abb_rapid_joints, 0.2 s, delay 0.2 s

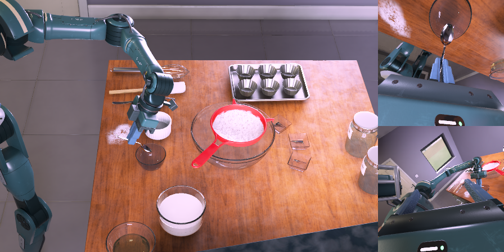R joints 62 24 -12 102 -56 84 -4, 382 -78 491, -26 96 -7, 91 22 -35, 110. L joints 72 58 -71 82 -74 95 85, 466 304 131, -21 -38 -90, 87 -49 0, 6. Torso joints 494. Camera 1490 -530 1442, -50 52 -69, 72 70 1
T_ROB_R: MoveAbsJ [62.0,23.9,-11.9,101.7,-55.6,84.2,-3.9], vmax, fine, tool0;
T_ROB_R: g_MoveTo 110.0;
T_ROB_L: MoveAbsJ [72.0,57.6,-70.8,82.2,-74.4,94.8,85.1], vmax, fine, tool0;
T_ROB_L: g_MoveTo 6.0;
Set_torso [493.7];

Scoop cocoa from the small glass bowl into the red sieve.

T_ROB_L: MoveAbsJ [68.5,56.9,-71.9,81.3,-76.3,90.8,83.1], vmax, fine, tool0;
T_ROB_L: g_MoveTo 0.0;
